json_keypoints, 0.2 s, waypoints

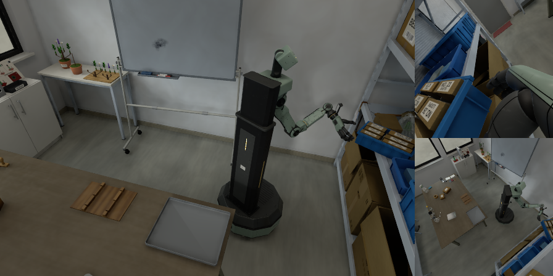R 589 -419 163, 41 -86 -29, -91 -35 -24, 115, tips 19 -23 142, 27 136 143, 5 136 144, -16 136 139. Base. Camera -1325 -822 1334, 54 57 -62, 74 -68 2
{"arm": {"points": [539.5, -315.4, 198.4, 650.0, -395.4, 179.4, 527.4, -442.8, 147.6], "thumb": [19.3, -23.3, 141.7], "index": [27.3, 135.6, 143.3], "middle": [5.4, 136.4, 144.2], "ring": [-15.8, 136.4, 138.9]}, "base": [0.0, 0.0, 0.000]}

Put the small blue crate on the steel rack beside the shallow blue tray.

{"arm": {"points": [572.8, -307.4, 202.4, 674.7, -394.2, 169.8, 546.3, -434.1, 155.4], "thumb": [19.4, -23.4, 141.7], "index": [27.3, 136.2, 143.2], "middle": [5.4, 136.5, 144.2], "ring": [-15.8, 136.3, 139.0]}}
